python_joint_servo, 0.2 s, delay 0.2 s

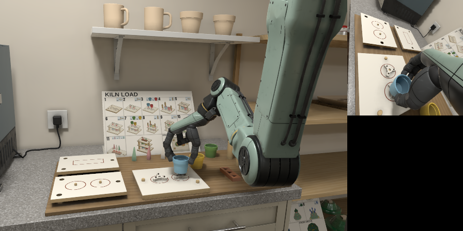R joints 71 6 107 32 -92 -52, 339 -390 99, 1 1 -100, 98 -21 1, 48, tips 19 22 149, 30 90 150, 8 89 150, -14 52 67. Torso joints 825. Base. Camera 176 490 426, 21 -96 -20, -97 -22 4
arm.servo_j([1.239, 0.101, 1.873, 0.554, -1.602, -0.903])
arm.gripper.move(0.048)
arm.move_thumb(0.019, 0.022, 0.149)
arm.move_index(0.030, 0.090, 0.150)
arm.move_middle(0.008, 0.089, 0.150)
arm.move_ring(-0.014, 0.052, 0.067)
torso.move(0.825)
base.move(0.000, 0.000, 0.000)

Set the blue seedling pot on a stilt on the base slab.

arm.servo_j([1.241, 0.092, 1.869, 0.559, -1.583, -0.915])
arm.gripper.move(0.033)
arm.move_thumb(0.020, 0.033, 0.147)
arm.move_index(0.030, 0.084, 0.149)
arm.move_middle(0.007, 0.083, 0.148)
